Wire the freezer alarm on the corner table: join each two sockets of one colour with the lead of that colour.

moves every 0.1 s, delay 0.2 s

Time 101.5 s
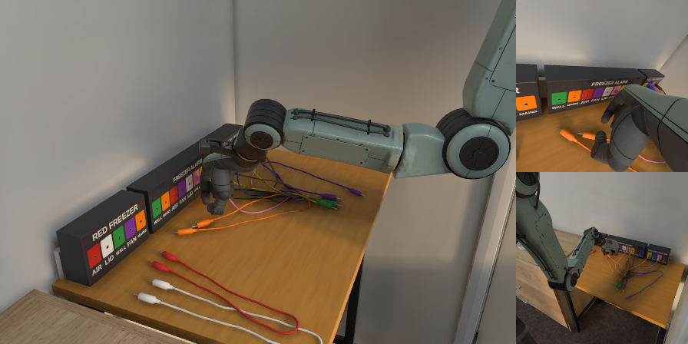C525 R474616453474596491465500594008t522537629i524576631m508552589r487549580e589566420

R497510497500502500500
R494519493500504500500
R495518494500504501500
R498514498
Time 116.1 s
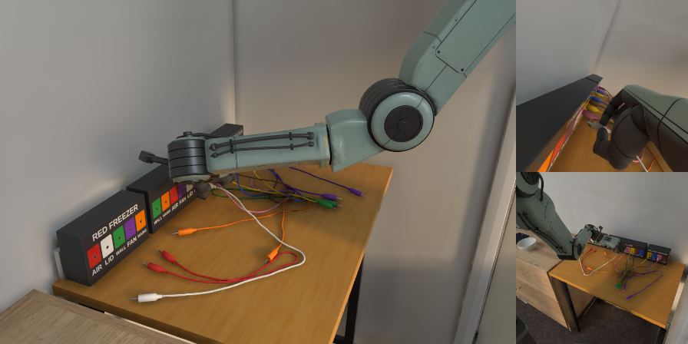C525 R473613471489590543540465584000t522544628i525567631m508553576r486551567e555553418

R489503504499502498500
R493501503
R496500502
R497499502
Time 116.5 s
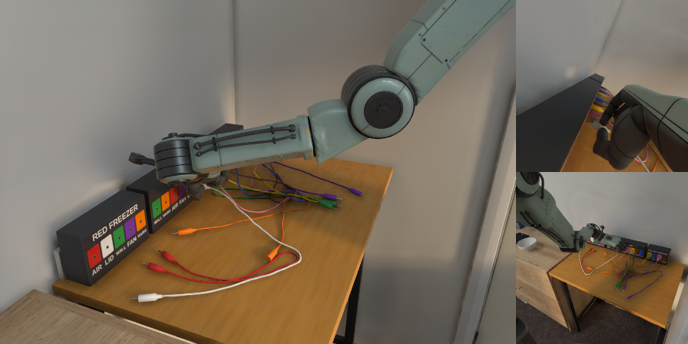C525 R470614473493590543542464583000t522544628i525567631m508553576r486551567e547548419

R497499502
R496500501
hold
hold
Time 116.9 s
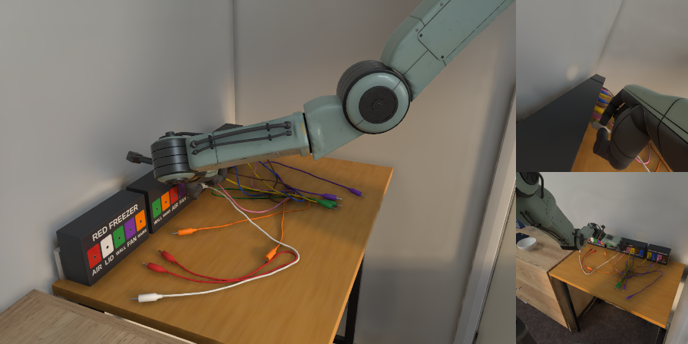C525 R468614473493590542542464583000t521544628i525567631m508553576r486551567e545546419

hold
hold
hold
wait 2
Rt504516492i503483490r500501501
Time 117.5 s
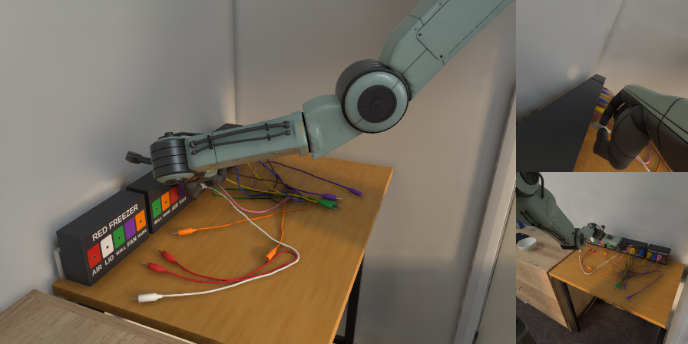C525 R468614473492590542542464583000t521544628i525567631m508553576r486551567e545546419

R498500501t505523487i504477484
R497500501t505524486i505477483
R496499501i505476483m500501500r500500499
R494499502t505524485
R492499503
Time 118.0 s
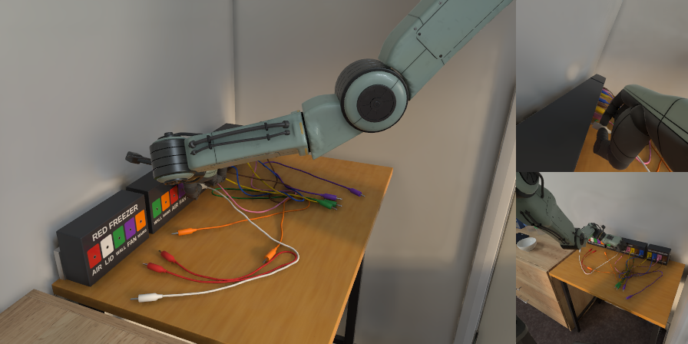C525 R468614474493590542542464583000t521544628i525567631m508553576r486552568e544546419

R491499502
R489499502
R487498503
R485498504
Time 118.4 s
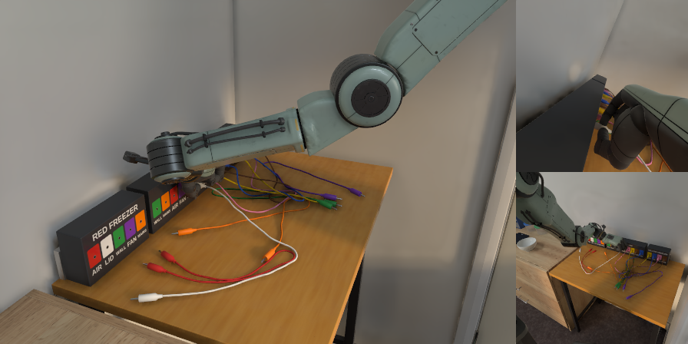C525 R467614474493590543542464583000t520544628i525567631m508554576r486552567e542544420

hold
hold
hold
R493498500t504512494i503487493
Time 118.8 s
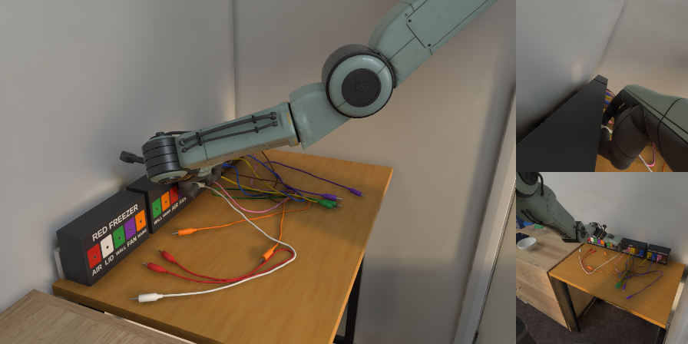C525 R465614475493590543543464583000t518545628i525567632m508554576r486551567e538540420

R496498499t500501500i500499500
R497498498t500499500i499500500
R498498498t500499500i496501499
R501499499t500498500
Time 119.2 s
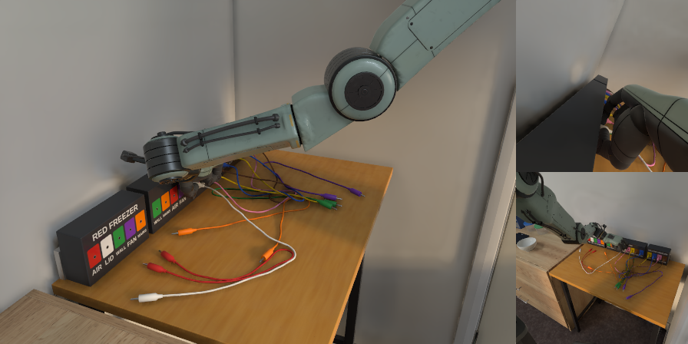C525 R465614475492590543543464583000t518545628i529568633m508554576r486551567e540542420

R502498499t500500499i500498499
R505492498499499500500t500497500i500502499
R507486497499497500500t501493501i499507499m500499504r500499503
R509484497499496500500t502490502i498510499m500500507r500499506
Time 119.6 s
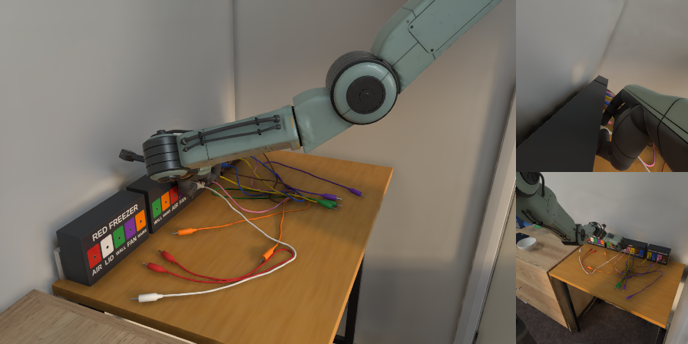C525 R465613475492590542542464583000t518543628i525569632m508554576r486551567e541543420

R512488499499493500500t503491500i498509499m500500507r500499507
R514494501499489501500t502495500m500500507r500499507
R515496501500487501500t502498500i500502500m500499506r500499506
R516496502500486501500t501500500m500499505r501498505
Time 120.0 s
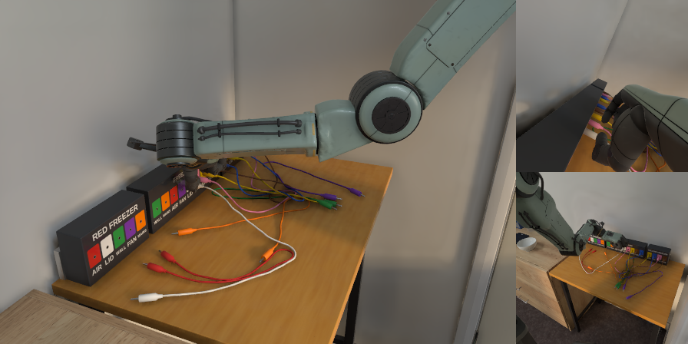C525 R469607473489591540536466587013t520534629i523578631m508554582r486550573e553552419

R518499503499483500500
R520501503498480500500
R522501504498478501500
R524501505499475501500
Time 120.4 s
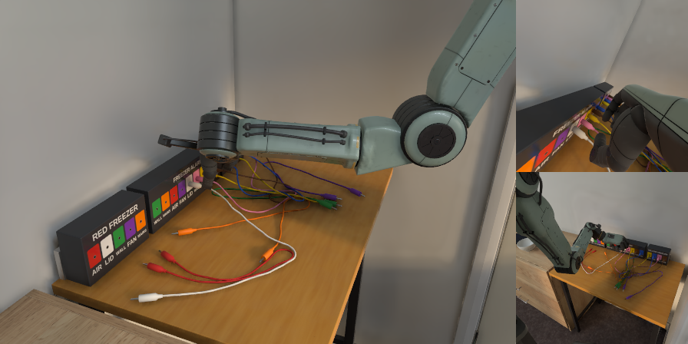C525 R475606474480592534515468594015t522533629i523580631m508553589r487548579e572562419

R527502505499473500500
R525502504498475500500
R521501504498478500500
R518501504499481500500
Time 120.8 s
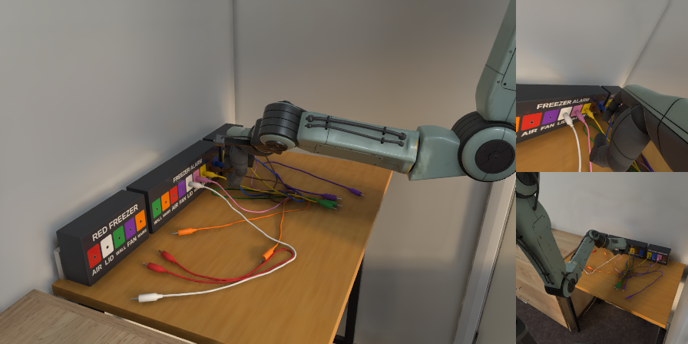C525 R486606475469593522479471593014t522533629i523580631m508553589r487548580e598568419

R518502503499482500500
R517502503499483500500
R516501503499484499500
R514501502499485499500
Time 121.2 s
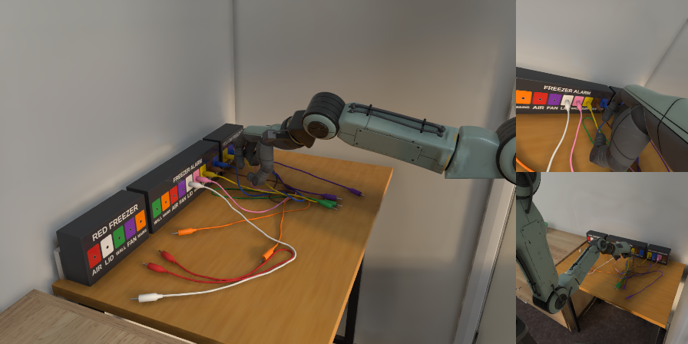C525 R494606476464593509451473583014t522533629i523580631m508553589r487548580e612568415

R514501502498485499500
R514501503498484499500
R515502503499484499500
R515502502499484499500
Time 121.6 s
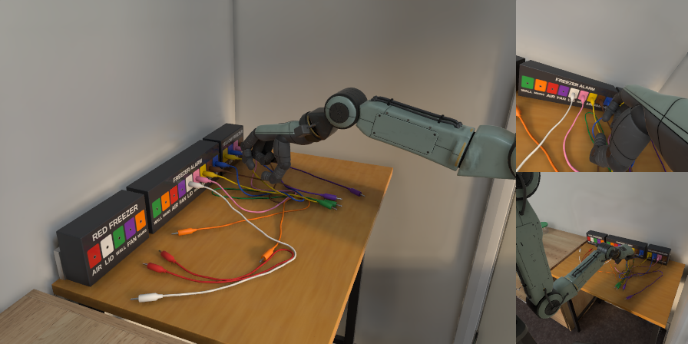C525 R501607477464593499432475569014t522533629i523580631m508553589r487548580e616568412

R515501502499483499500
R517501502499481499500
R520501503499477498500
R523501504498474498500
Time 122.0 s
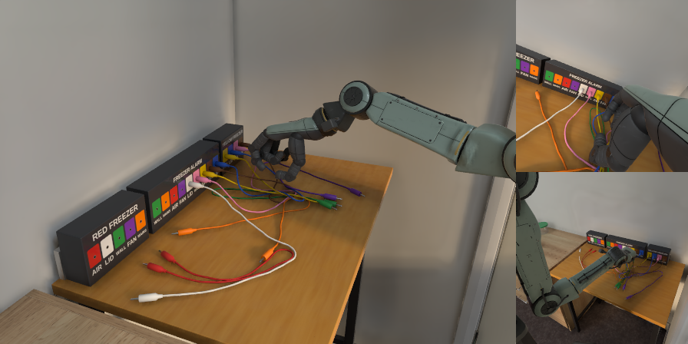C525 R508607478467594489417476551014t522533629i523580631m508553589r487548580e614568411

R526501504498471497500
R528501504499469497500
R529501504499467496500
R529501504499466496500
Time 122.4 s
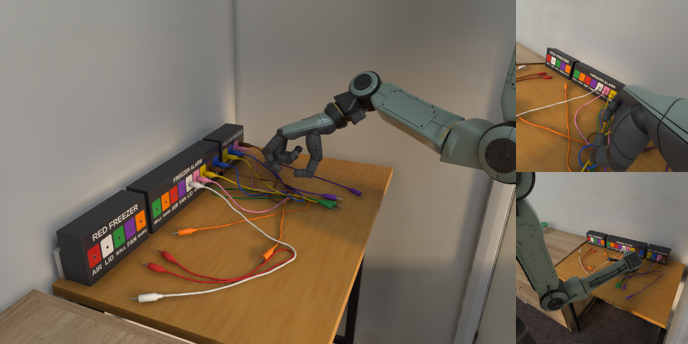C525 R518608478475594477404479516014t522533629i523580631m508553589r487548580e607568419

R529504504499470496500
R530509504500474496500
R524515503500482496500
R516519501500489496500
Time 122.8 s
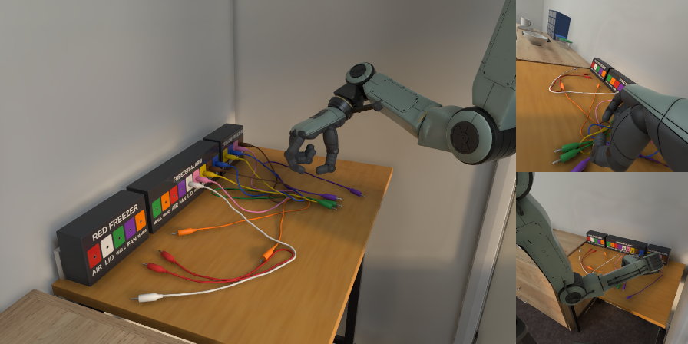C525 R532609480492595469407482469014t522533629i523580631m508553589r487548580e600566434

R509514500
R503505500501498498500
R500500500
R499499500500500499500
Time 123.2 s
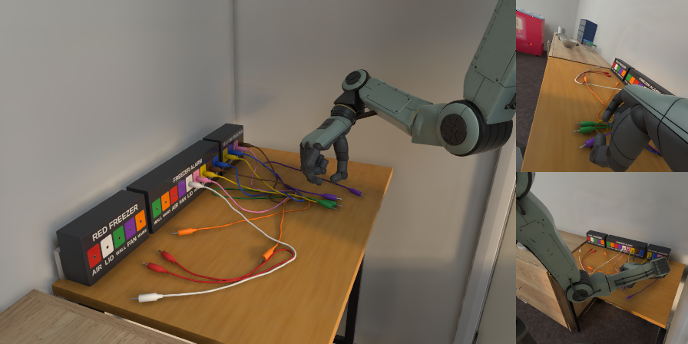C525 R540615481501595469414485452014t522533629i523580631m508553589r487548580e598565439

R500500500
Rt500501500i500499500
R500504500501497499500
R500508499502494497500t500503499i500497499m500500499r500501499
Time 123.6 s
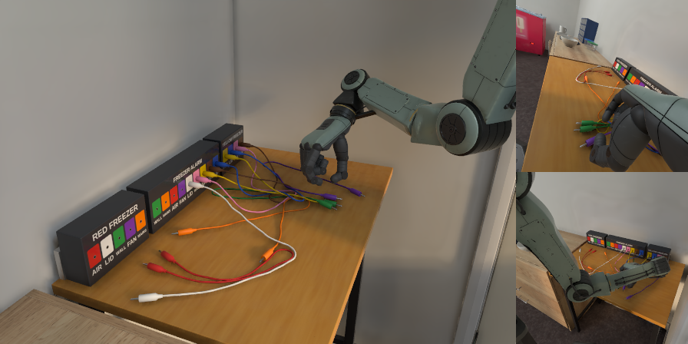C525 R540615481502595469414486451014t522533629i523580631m508553589r487548580e598565439

R501510499502492496500t500502500i500498500m500500501r499500500
R502511499502491496500i500498499m499500500
R501512499502493498500t501505498i501495498m500500498r500500498
R500512500t500501500i500499500m500500501r500500501
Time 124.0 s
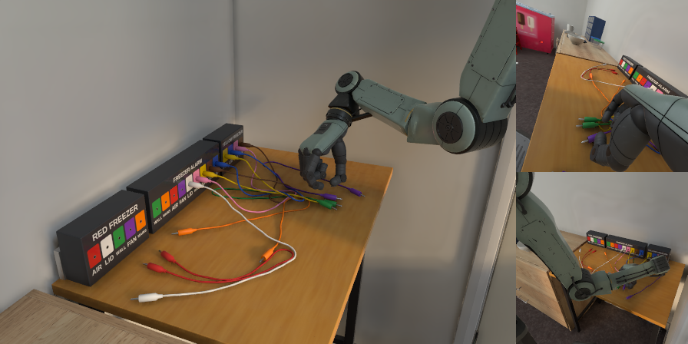C525 R541618480508596472418491444011t522535628i523578630m508553589r487548579e596565441

R501510502t500501500i500498500m500500501r501500500
R502507504t500497501i500502501r500500501
R502505505t500499501i500501501
R502504504i500500501
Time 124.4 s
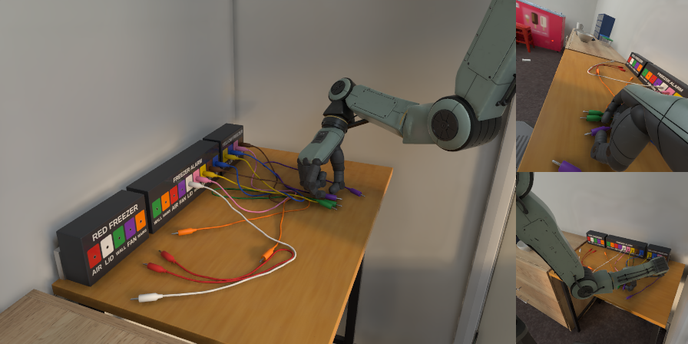C525 R541624481512596474421493439008t522537628i524576630m508552589r487548579e595564442

R501503502t500504500i500496500
R500502501t500504500i500495500
Ri500495500
Ri500495500
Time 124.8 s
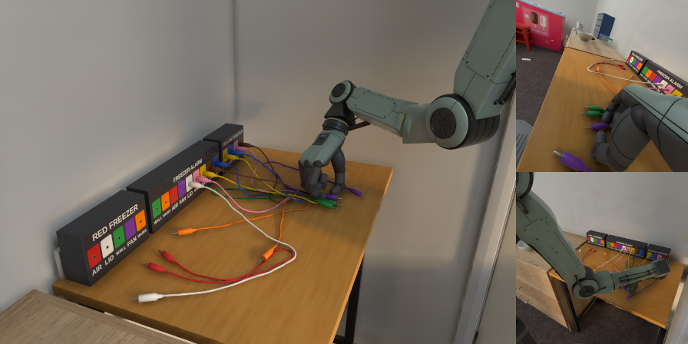C525 R542625482512596474421493439008t523537628i524576631m508553590r487548579e595564444

Ri500500499
R500502499t499498500i500499499
Rt500502499i501495498m500500498r500500499
Rt500506498i501491497m500500496r500500496
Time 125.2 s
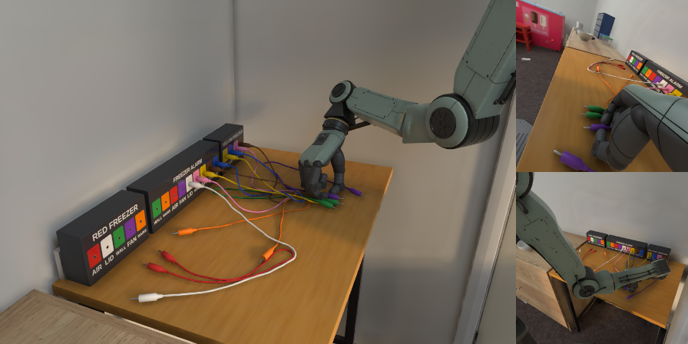C525 R542625483512596474421493439003t523540628i524571631m508553590r487548579e595564444

R500502500t501508497i502490496
Rt501508497i502491496m500500496r500500496
Rt500508497m500500496r500500497
Rm500500496r500500497
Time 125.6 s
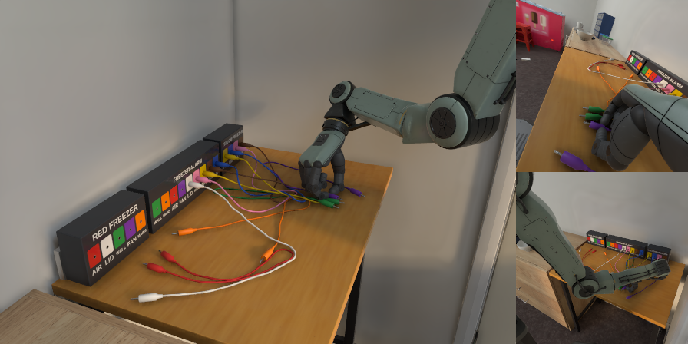C525 R542625483511596474421493439000t523542627i525568629m508553586r487548576e595564444

Ri501491497m500500496r500501497
Rt500508497i501491496m500500496r500501497
Rr500501497
Rt500509496i501490495m500500497r500501497
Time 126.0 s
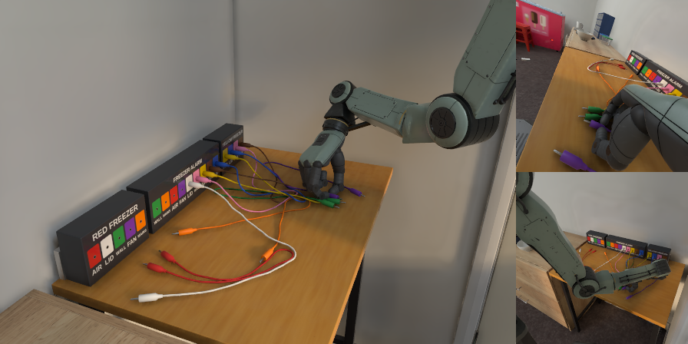C525 R542625483511596474421493439000t523543627i525567630m508553581r487549572e595564444

hold
Rm500501498r500501498
hold
R500499499
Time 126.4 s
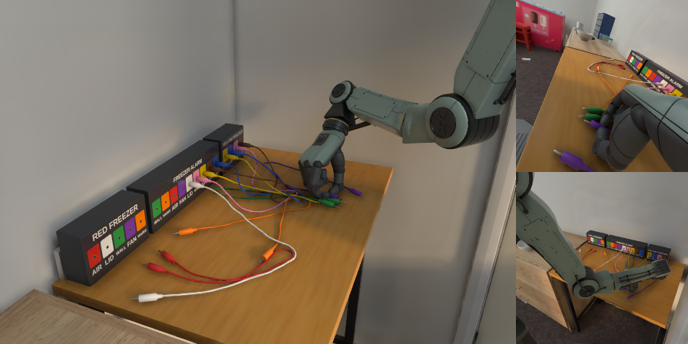C525 R542625483511596474421493439000t523543628i525567630m508553577r486550569e595564444

R500495499
R498488499500502500500
R494481499499505501500t500506498i501493497m500501499r500501500
R488474497498513502500t500504499i501495498
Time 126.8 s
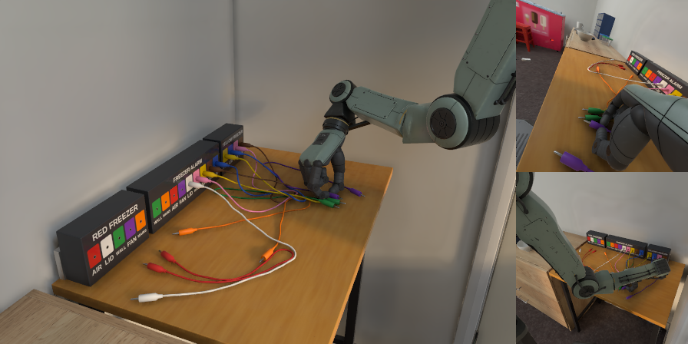C525 R542624482512596474421493439000t523543628i525567630m508554576r486551568e595564444

R483470495498524503500
R481475495498531504500t500505498
R482486495499533504500t500506497i501494497
R481495494499534503500t500507497i501493497
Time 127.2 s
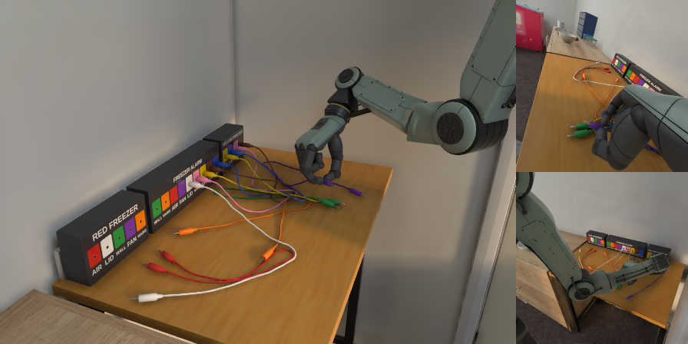C525 R537614481503596471410490457000t523542628i525567630m508555575r486551567e598565438

R477500492500535503500t500508496i501492496
R475501492501534504500t501509496i502491495
R475500492501533504500t501510495
R477500492501530503500
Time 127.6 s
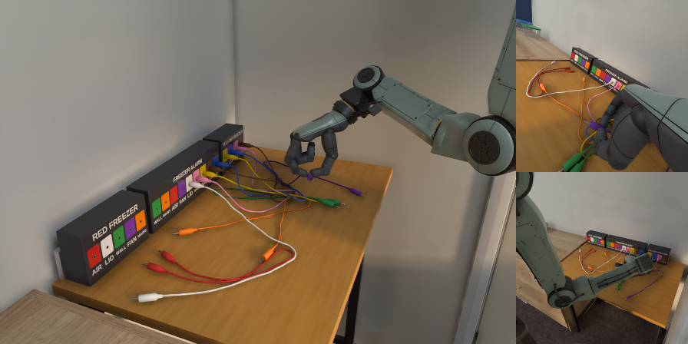C525 R527610479484595473401486507000t523542628i525566631m508555575r486552568e606568421

R481500493501525502500t501511495i502490494
R484500495501521501500
R485501496501519501500
R485500495502518501500
